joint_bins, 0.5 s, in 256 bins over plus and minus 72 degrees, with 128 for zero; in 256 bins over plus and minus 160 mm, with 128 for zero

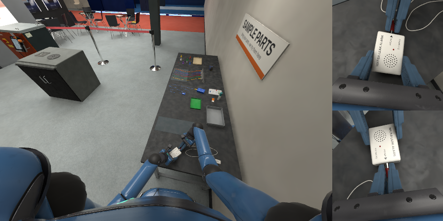R joints -6 20 64 29 -105 55, 457 -70 826, -40 42 -81, 72 69 1, 9. L joints -29 -16 102 15 -49 156, 400 -9 823, 44 -47 -76, -73 -69 0, 59. Torso joints 745. Base. Camera 107 9 1667, 65 7 -76, 11 -99 0

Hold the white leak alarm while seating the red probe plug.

128 128 129 128 128 128 84 128 128 128 128 128 128 227 128 128 128 128
